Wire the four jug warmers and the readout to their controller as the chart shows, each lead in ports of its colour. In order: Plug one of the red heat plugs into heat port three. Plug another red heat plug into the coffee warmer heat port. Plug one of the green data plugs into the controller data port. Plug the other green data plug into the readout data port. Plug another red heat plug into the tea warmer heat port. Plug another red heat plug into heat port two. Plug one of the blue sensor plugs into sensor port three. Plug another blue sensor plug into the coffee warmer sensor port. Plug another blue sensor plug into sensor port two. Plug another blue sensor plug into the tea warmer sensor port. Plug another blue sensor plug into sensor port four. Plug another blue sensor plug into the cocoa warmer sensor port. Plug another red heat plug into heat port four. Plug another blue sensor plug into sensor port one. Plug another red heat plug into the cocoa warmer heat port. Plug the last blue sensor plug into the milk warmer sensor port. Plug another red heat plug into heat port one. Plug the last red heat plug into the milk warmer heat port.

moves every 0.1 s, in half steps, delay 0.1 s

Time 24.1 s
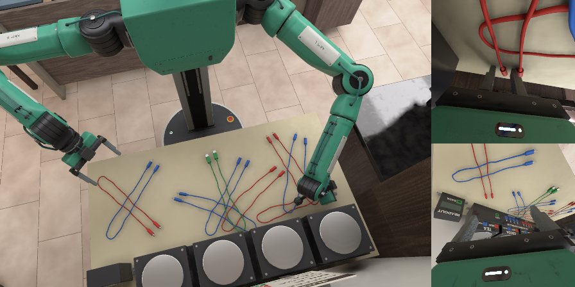C566 R400712323543587474552500586110e305657397 L603773319562577517474500597031e601688387

hold
hold
L500506502
L500504502498500502469
hold
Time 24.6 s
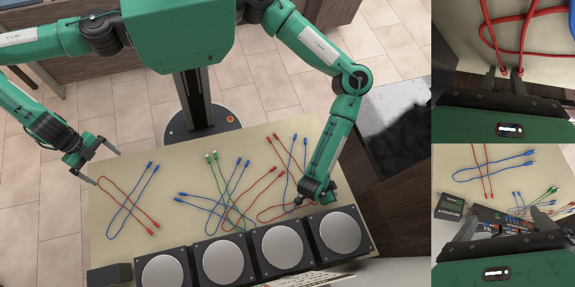C566 R400712323543587474552500586110e305657396 L603773319562577517474500596031e600688386

L500504502
hold
hold
hold
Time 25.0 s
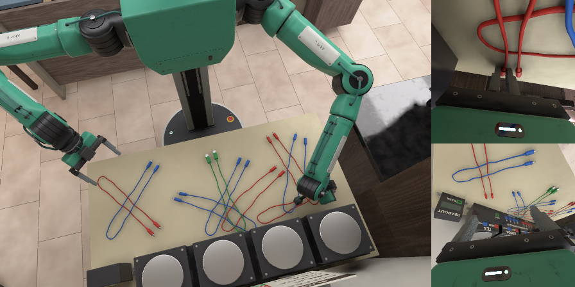C566 R400712323543587474552500586110e305657397 L603773320561577517474500596011e601688387

hold
L496482499
L486458497500506500500
L474434496500522500500
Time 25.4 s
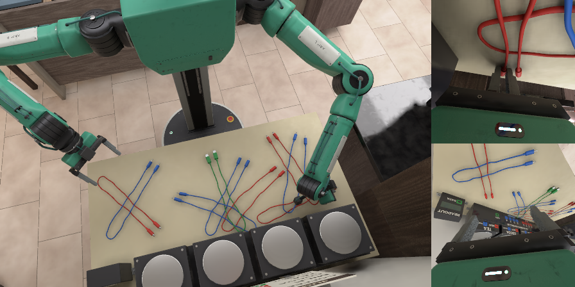C566 R400712323543587474552500586110e305657397 L602772319561577516474500597011e601688387

L461430499500538500500e522460511
L441448497500548500500e515464506
L421472494500552500500e503480497
L412484490500552500500e496492491
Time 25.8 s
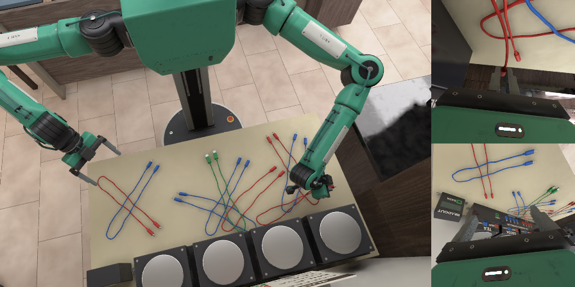C566 R400712323543587474552500586110e305657397 L594760318563577500499500600011e605680389

L410488490500552500500e491496486
L408492491500554500500e491494486
L407492493500554500500e489494483
L407496493500554500500e488498483
